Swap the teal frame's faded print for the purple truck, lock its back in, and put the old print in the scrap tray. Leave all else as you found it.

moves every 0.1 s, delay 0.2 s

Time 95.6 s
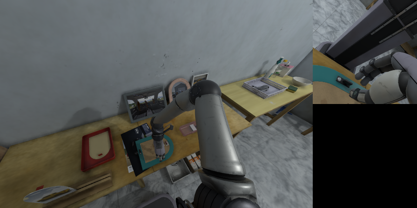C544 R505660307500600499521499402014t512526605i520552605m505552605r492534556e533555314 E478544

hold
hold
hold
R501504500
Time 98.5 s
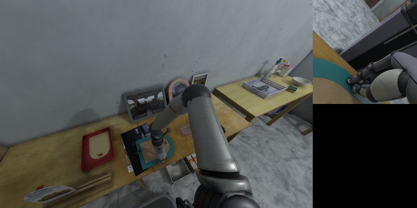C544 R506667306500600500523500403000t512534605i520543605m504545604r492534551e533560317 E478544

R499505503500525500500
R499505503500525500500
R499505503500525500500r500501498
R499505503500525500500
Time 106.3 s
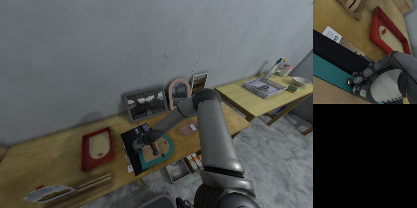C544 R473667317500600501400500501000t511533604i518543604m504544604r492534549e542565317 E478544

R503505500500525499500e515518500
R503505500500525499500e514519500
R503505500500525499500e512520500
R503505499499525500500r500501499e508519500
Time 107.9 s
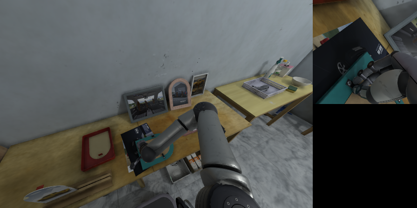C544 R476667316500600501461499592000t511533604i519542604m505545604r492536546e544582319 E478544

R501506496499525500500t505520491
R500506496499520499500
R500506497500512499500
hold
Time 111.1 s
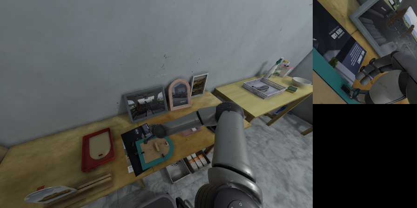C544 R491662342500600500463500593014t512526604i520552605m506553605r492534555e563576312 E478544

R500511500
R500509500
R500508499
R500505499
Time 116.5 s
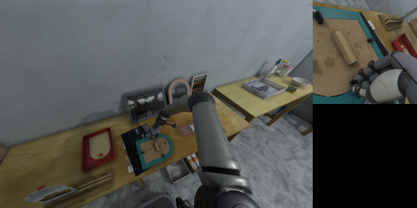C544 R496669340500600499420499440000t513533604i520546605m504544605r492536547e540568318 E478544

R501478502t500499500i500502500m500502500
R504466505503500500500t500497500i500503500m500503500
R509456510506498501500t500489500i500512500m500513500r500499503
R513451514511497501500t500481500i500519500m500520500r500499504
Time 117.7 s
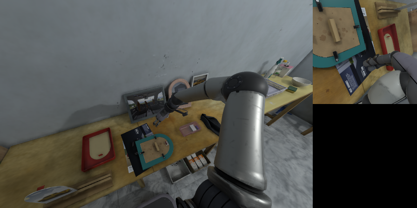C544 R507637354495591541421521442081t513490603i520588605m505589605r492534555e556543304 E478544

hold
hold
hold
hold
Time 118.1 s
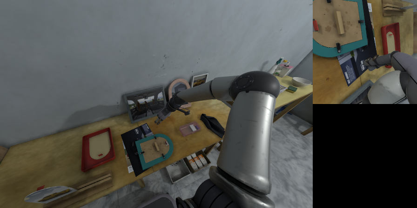C544 R508636355494588546422525443081t513489603i520589604m505589605r492534555e557542303 E478544

hold
hold
hold
hold
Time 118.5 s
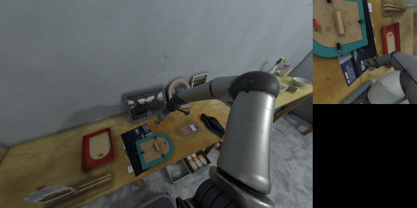C544 R508636355494588546422525442081t513489603i520589604m505589605r492534555e557542303 E478544

hold
hold
hold
hold
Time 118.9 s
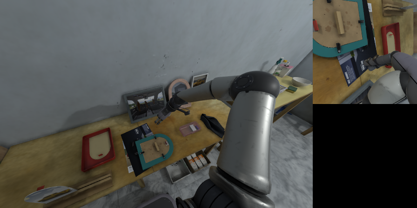C544 R508636355494589546422525442081t513489603i520589604m505589605r492534555e557542303 E478544

done
